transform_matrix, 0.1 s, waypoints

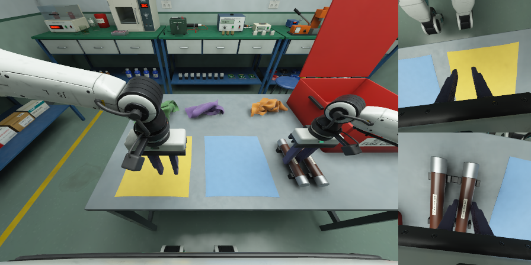R 422 -372 828, 0 0 -100, 0 100 0, 34. L 340 96 911, 0 0 -100, 0 100 0, 36. Base. Head 0 48. Camera 149 0 1300, 67 0 -74, 0 -100 0
right matrix: -1.000 0.001 0.001 0.422 0.001 1.000 0.001 -0.372 -0.001 0.001 -1.000 0.828; gripper: 0.034
left matrix: -1.000 -0.002 0.001 0.340 -0.002 1.000 -0.001 0.096 -0.001 -0.001 -1.000 0.911; gripper: 0.036
base: 0.000 0.000 0.000
head: -0.002 0.839

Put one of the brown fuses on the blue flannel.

right matrix: -1.000 0.000 0.000 0.422 0.000 1.000 0.000 -0.373 0.000 0.000 -1.000 0.863; gripper: 0.020
left matrix: -1.000 -0.002 0.001 0.340 -0.002 1.000 0.000 0.095 -0.001 0.000 -1.000 0.912
head: -0.012 0.837
